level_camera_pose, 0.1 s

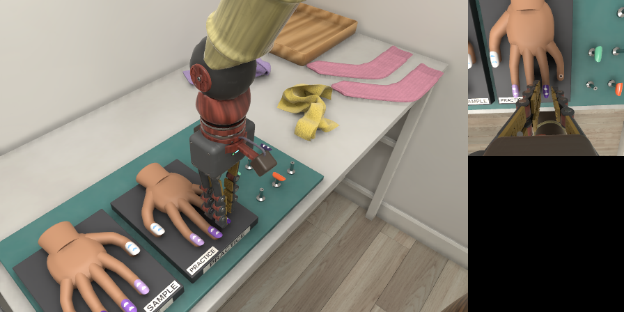R -11 510 411, -1 100 0, 67 0 74, 21. Camera 586, 1 68 73, 100 -2 0
R497628353499600500567500574021

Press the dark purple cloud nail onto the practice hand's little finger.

R500622358499600500567500574033
